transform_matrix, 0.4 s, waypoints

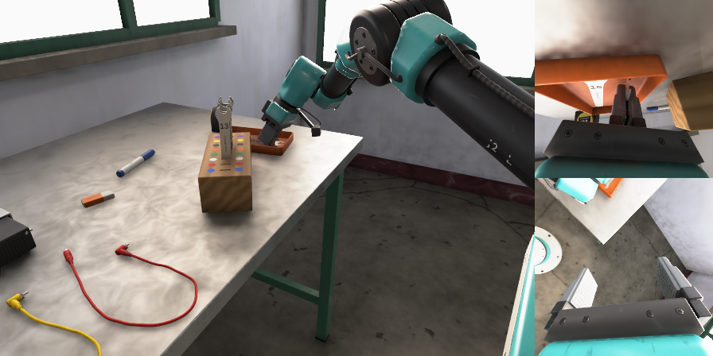R 554 -456 346, 48 21 -85, 83 -42 36, 94. L 771 -173 30, 42 29 -86, -22 95 21, 1. Camera 209 534 393, 55 -69 -47, -79 -61 -2
right matrix: 0.282 0.830 0.481 0.554 0.881 -0.422 0.212 -0.456 0.379 0.365 -0.851 0.346; gripper: 0.094
left matrix: -0.879 -0.222 0.421 0.771 -0.102 0.952 0.288 -0.173 -0.465 0.211 -0.860 0.030; gripper: 0.001

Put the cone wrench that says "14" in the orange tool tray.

right matrix: 0.273 0.835 0.478 0.554 0.885 -0.413 0.216 -0.456 0.378 0.364 -0.852 0.345
left matrix: -0.879 -0.223 0.422 0.772 -0.103 0.952 0.288 -0.172 -0.466 0.210 -0.859 0.031; gripper: 0.013
